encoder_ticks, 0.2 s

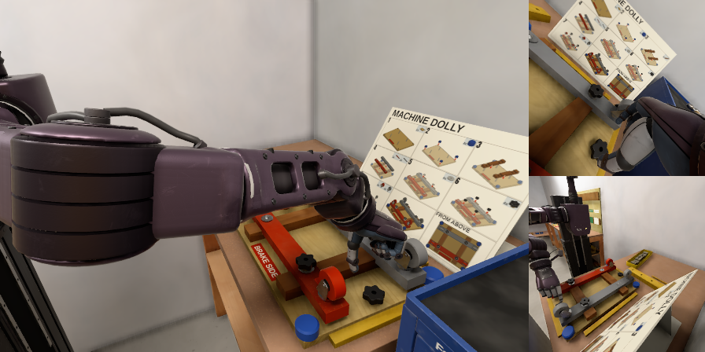R joints 99 61 -117 90 69 -40 42, 575 -322 94, 1 0 -100, 100 0 1, 35, tips 12 7 104, 13 72 105, 6 36 62, -8 34 55, -18 33 50. Torso joints 645. Base. Camera 288 -640 435, 30 86 -41, 93 -36 -7
3180,2741,720,3070,2837,1590,2528,35,12,7,104,13,72,105,6,36,62,-8,34,55,-18,33,50,645,0,0,2048

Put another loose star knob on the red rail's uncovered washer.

3138,2741,717,3036,2838,1636,2502,35,12,6,104,13,72,105,6,36,62,-8,34,56,-18,33,50,645,0,0,2048
